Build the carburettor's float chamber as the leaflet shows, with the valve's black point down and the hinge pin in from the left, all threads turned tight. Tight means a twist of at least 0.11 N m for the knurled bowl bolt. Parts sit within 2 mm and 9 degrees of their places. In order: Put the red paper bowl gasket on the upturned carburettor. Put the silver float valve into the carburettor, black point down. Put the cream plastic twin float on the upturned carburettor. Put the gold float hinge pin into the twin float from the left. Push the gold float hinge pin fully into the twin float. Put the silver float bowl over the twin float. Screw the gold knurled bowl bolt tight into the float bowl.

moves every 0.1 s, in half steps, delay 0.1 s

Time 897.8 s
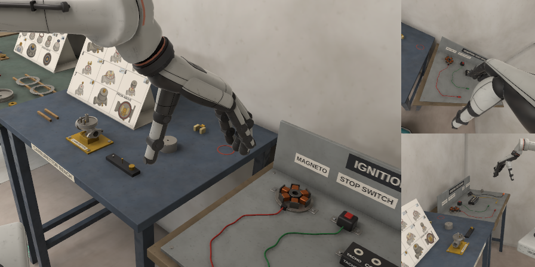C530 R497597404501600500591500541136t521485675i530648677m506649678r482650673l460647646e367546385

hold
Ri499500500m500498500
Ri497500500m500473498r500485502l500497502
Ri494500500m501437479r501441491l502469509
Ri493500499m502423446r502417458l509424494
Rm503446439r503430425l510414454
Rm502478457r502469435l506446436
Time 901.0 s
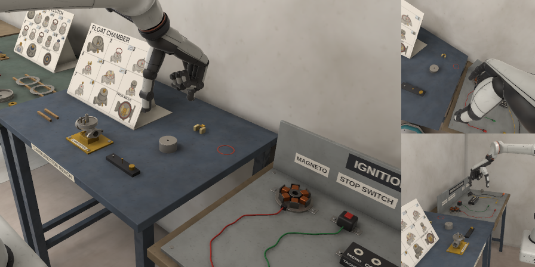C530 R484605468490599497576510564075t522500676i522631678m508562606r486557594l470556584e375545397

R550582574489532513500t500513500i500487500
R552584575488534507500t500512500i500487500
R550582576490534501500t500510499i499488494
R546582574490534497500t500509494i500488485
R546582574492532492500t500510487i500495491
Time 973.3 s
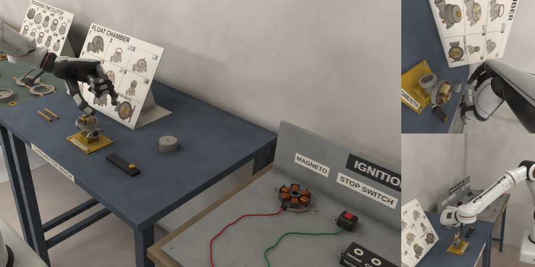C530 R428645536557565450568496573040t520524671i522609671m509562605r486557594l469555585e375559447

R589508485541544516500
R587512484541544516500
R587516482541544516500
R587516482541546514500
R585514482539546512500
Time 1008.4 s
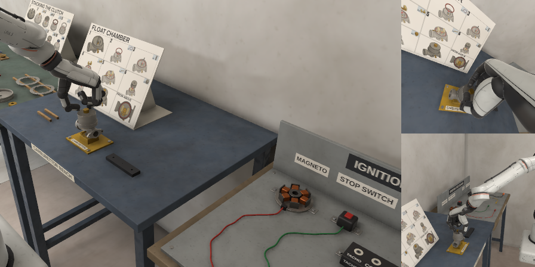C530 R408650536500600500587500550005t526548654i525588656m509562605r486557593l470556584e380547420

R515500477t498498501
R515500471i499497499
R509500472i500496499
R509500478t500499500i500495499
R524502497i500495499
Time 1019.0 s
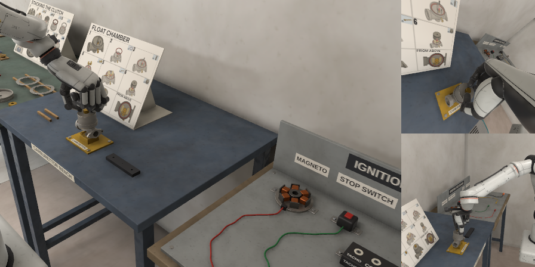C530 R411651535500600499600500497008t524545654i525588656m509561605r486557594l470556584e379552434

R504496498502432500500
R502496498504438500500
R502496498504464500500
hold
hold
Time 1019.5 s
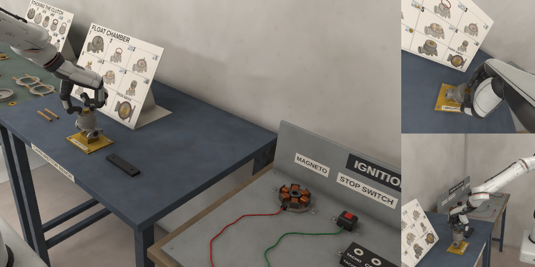C530 R412651535501600499587500548008t524545654i525588656m509561605r486557594l470556584e380547420

R502498496502500500500
hold
hold
hold
R502498496500500502500t501505500i500495500
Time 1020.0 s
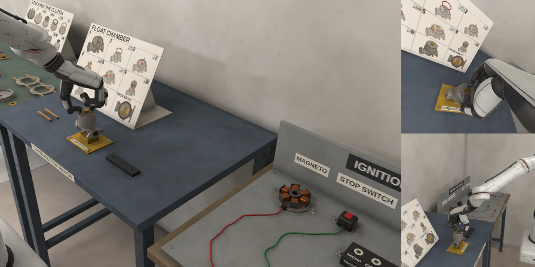C530 R412650535501600500587499550008t524545654i525588656m509561605r486557594l470556584e380547419

R504500496
Ri500495500
Rt500498500i501495500
Rt500501499i500497498r500500499
R500500498500502500500t501508496i502492495m500500496r500500496l500500497
R500500496500510500500t501514494i502487493l501500496
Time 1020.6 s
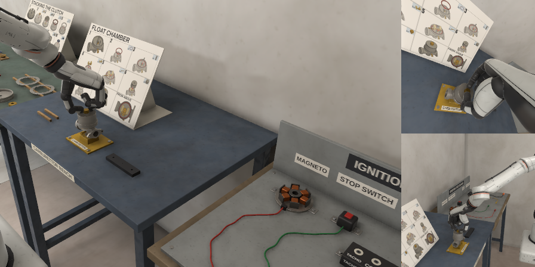C530 R412651535500600500587500550002t525548654i526582656m509561605r486557594l470556584e381547419

R500498496500522500500t502515494i503487493m500500495r500500496l501501496
R500498496500538500500t502515494i503485493m500500495r500500496l501501496
R498498496500548500500r500500496
R498498498498552500500t503515493m500500496r500501496l500501497
R500500498498554500500m500500496r500501496l500501497
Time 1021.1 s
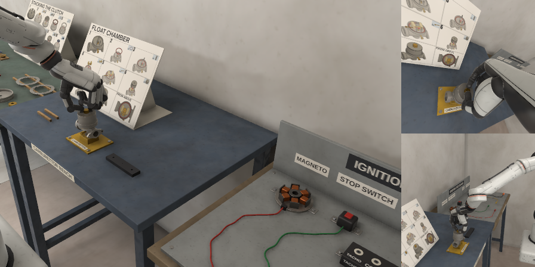C530 R412650535500600501598500521000t523551654i528582657m509562597r486557587l470557578e380549425

R500500498498552500500
R498500498498552500500t505515493i501485491m500500496r499501496l500501497
R498500498498552500500
R498500498498554500500m500501497r499501497l500501497
R500500498498554500500m500502498r500502498l500501498
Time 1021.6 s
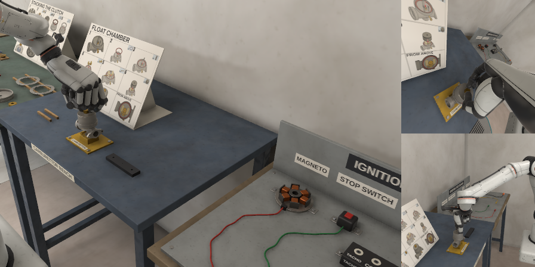C530 R411650535500600500596500471000t522551654i528582657m509562591r486558581l469559574e379554439

R500500498500552500500
R498500498500552500500
R498500498498554500500t507515493m500501499r499502499
R498500500498554502500
R500502500500554502500
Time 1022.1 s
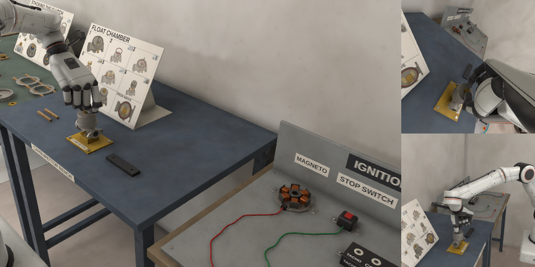C530 R411650535500600500570500429001t520551654i528582656m509564589r486560579l469560572e380563453

R500502500500554500500
R500502500498550500500t509515492i501485492
R500502502498542502500
R500502500500530502500
R500502500500516502500t510515493
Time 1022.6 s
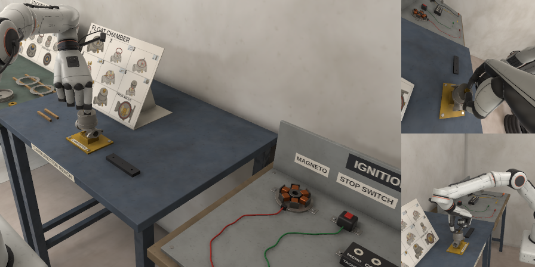C530 R411650535500600500533500406001t520551654i526582656m509564589r485561579l469560572e385572463

hold
Rt510516492i503486493
hold
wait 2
R502498498
hold
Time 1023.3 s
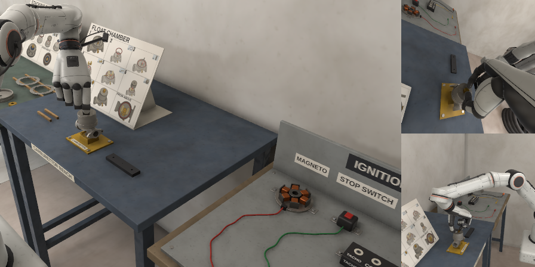C530 R410650535500600500529500404001t522551654i527582656m509564589r485561579l469560572e386573464

hold
hold
R500498498
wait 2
R502498498
R500498498
Rt508517491i501487494
hold
Rr500501500
Rr501501500
R502500498t504509496i500493497r501500500l499500500
R506502502t500501500i500499500
R508504502t500499500i500501500
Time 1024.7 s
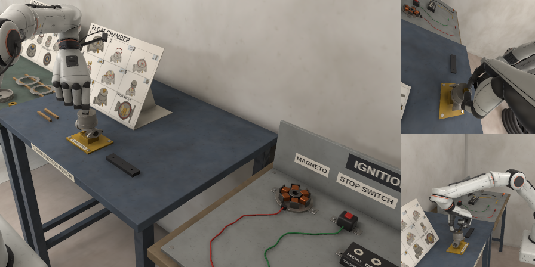C530 R410650535499600500529500404001t524551655i527581656m509564589r486561579l469560572e385572463

Rt500498500i501501500
Rt500497500i500502500
Rt500496500i500503500r499500500l501500500
Rt501495500i499505500m500498505r499497503l502498503
Rt501497500i499505501m500499508r499498506l501499505
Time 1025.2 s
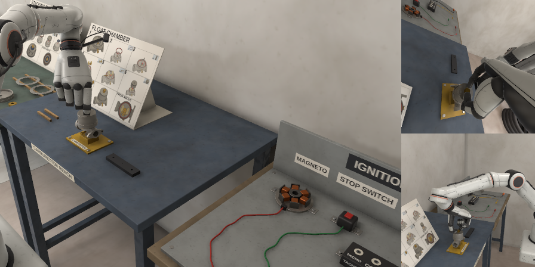C530 R411650535499600500529500404005t524548655i527584656m509564589r486561579l468560572e386573464

R500498498i499503501m500499508r500496507l501498505
Ri499500500m500500509r500499508l502496505
Rm500499508r500499506l502497505
Rm500499506r500501505l501498504
Rm500500503r500500503
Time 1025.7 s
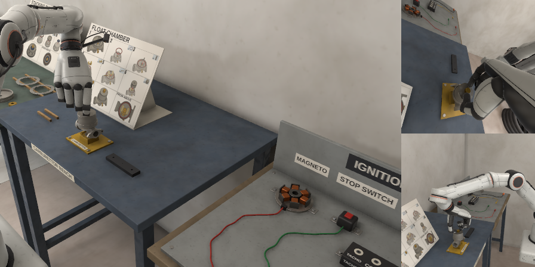C530 R411651535499600500529500404009t525545655i525588656m509562602r486557590l470555580e386573464

Rr500500503l500500502
Rm500500501
Rl501501502
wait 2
R500498496500472500500t500501500
R502498494500442500500t500504499i500497499m500500498r500500498l500501498
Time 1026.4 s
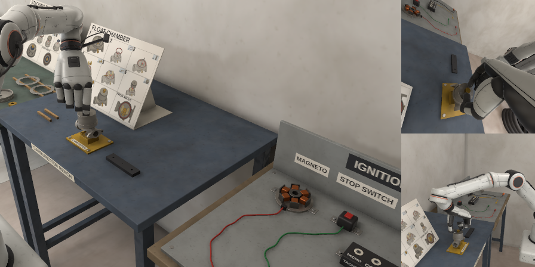C530 R411651535499600500529500404009t525545655i525588656m509562605r486557594l470555584e386573464

R500496494502432500500t500501500i500499500m499500500r500500499l500500501
R500496496502432500500m500500501r500500501l500500501
R500496496502430500500r500500501
R502496496502430500500
R502496496502432500500
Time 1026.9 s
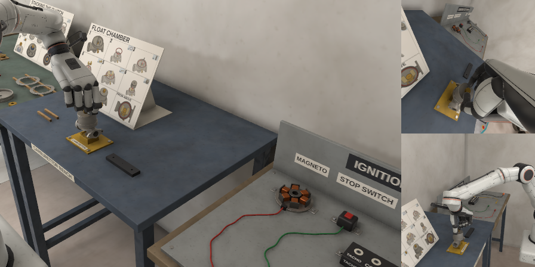C530 R411651535499600499578500437007t525546654i525587656m509561605r486557594l470555585e380562452

R502496496502430498500
R502496496502432498500
R500496496502436500500
R500496496502460500500
hold
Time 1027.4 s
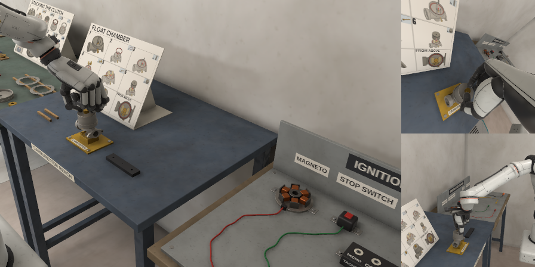C530 R411651535500600499600500496007t525546655i525587656m509561605r486557594l470555585e379552434

R500498498502498500500
hold
hold
R502498498t500503500i500498500
R504498500502500500500t500505500i500495500
hold
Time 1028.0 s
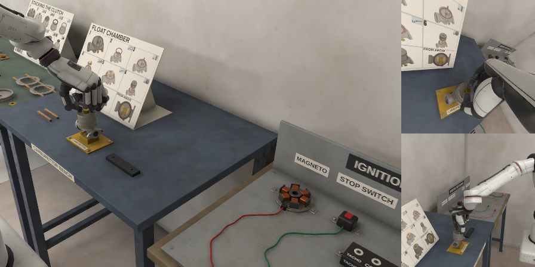C530 R411651535500600500600500502006t525547655i525587656m509561605r486557594l470555585e379551432

Rt500499500i501495500
Ri500499500
R500500498500502500500t501506497i501494497m500500498r500500498l500500498
R500500498500512500500t501514493i502488493m500500495r500500496l501500496
R500500498500522500500t502519491i503483490r500500496l501501496
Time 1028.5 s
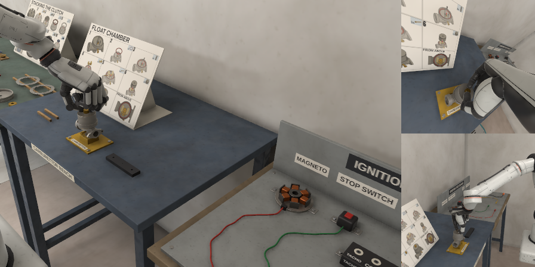C530 R412651535500600500600500501001t525549654i526582656m509561604r486557593l470556584e379551432

R500498500500534500500i503484491m500500495r500500496l501501496
R500498498500544500500t503519492i503483491m500500495r500500496l501501496
R498498498500548500500r500501496
R498498498500550500500m500500496r500501496l500501497
R498500498498548500500t506516492i503484491m500500496r500501496l500501497
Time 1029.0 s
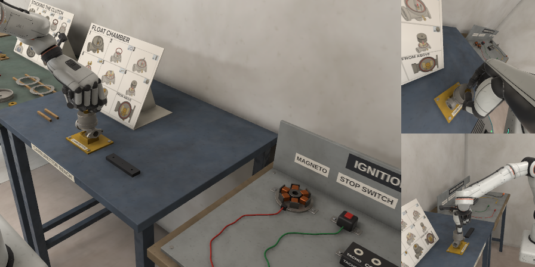C530 R411650535500600501594500465000t521551654i526582656m509562596r486557586l470557577e379556442

R498500498498548502500t507518491i504482490m500500496r500501496l500501497
R498500498500550502500m500501496r500501496l500501497
R498500498500550500500t508518491
R500502502498548500500m500502498r499502498l500501498
R500502502498548502500
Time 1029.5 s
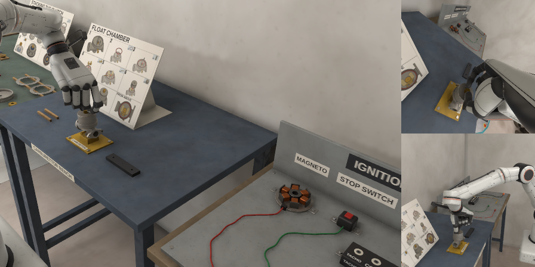C530 R411650535501600501568500427000t520551654i530582657m509563590r486558581l469559573e381563453

R500502502500548502500
R500502500500546502500t511517491i499482489m500500499r500502499
R500502500500540502500
R498502500500530502500
R496502498500516502500
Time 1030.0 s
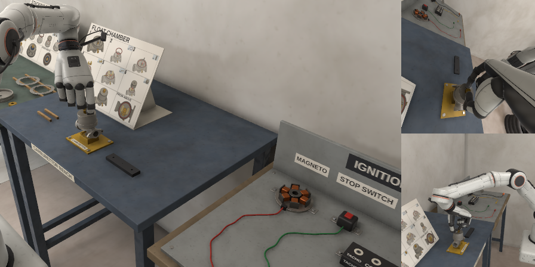C530 R411650536500600501533500406000t519552653i529583657m509564589r486561579l469559572e385572463

hold
R496502498500502500500
Rt512517492
hold
hold
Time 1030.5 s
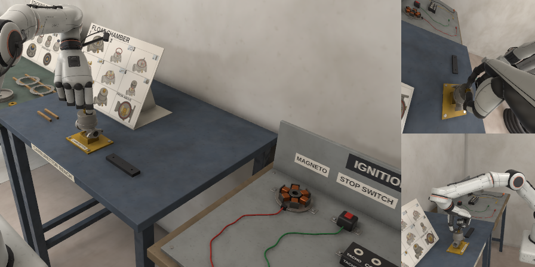C530 R411650536501600501529500404000t520552653i529583657m509564589r486561579l469559572e386573464

R500498498500500500500
hold
hold
hold
R500498496500500500500t511517492
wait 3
Rt507512494i500485491
R498500498500502502500t502504499i500496498
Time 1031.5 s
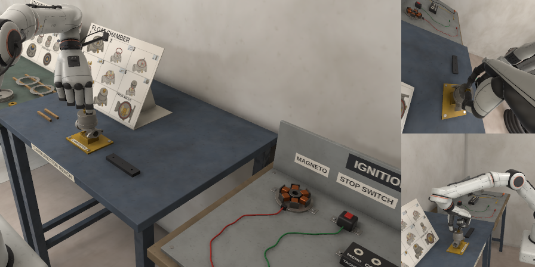C530 R411650536501600501530500405000t523551654i529583658m509564589r486561579l469559572e386572463

R496502498t500499500i501501500
Rt500498500i501501500
Rt499497500i500502500
Rt500497500i500503500
R500500498t500496500i499505500m500499503r501499502l500499502
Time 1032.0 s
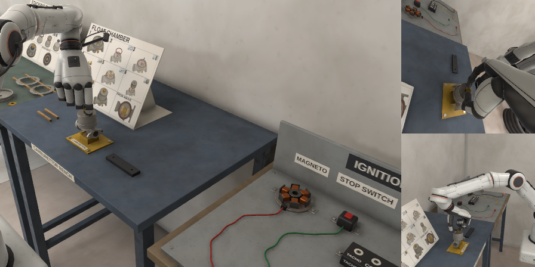C530 R411650536500600501529501404003t523549654i529585657m509564589r486561579l469559572e386573464

Rt501497500i498505499m500499508r501498506l500498505
Ri497502499m499500510r501495507l500498504
Rt501499501m499500509r499498508l501498507
Ri498499500m500499508l501499505
Ri499499500m500499506r499501505l501500504
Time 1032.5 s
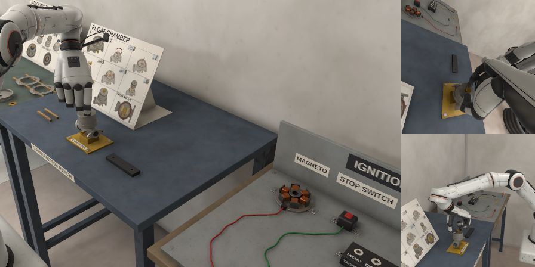C530 R411651536500600501529501404009t524546654i526589656m509563600r486557588l469556579e386573464

Rm500500503r500500503l500500502
Rm500500502r500500503l500500502
Rr500499502l500500502
Rl501500502
hold
Rl501499501
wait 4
R500498496
hold
R498496496
hold
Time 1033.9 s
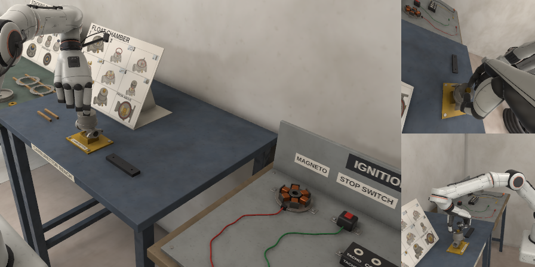C530 R411651536500600501529501404008t524545655i525589657m509561605r486557594l470555584e386573464

hold
Rt500499500
Rt500497500i499502500
hold
Ri500501500
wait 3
R500496498
R500490498
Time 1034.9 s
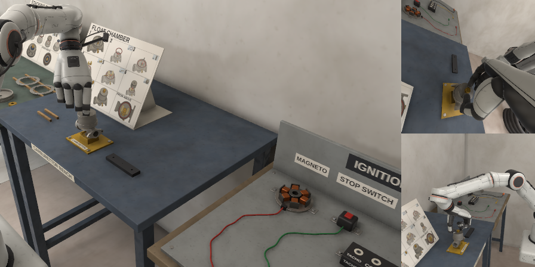C530 R411650536500600501529501404012t524543655i525590657m509561606r486557594l470555584e386573464

R500480496
R500470496
R498456492
R491442488
R487440485
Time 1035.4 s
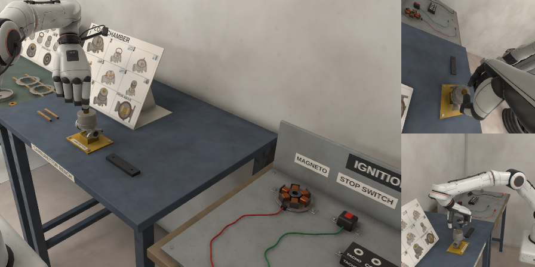C530 R410644535500600501529501404012t524543655i525590657m509561606r486557594l470555584e386572463

R487448483
R491464484
R493480486
R497492490
R500496494
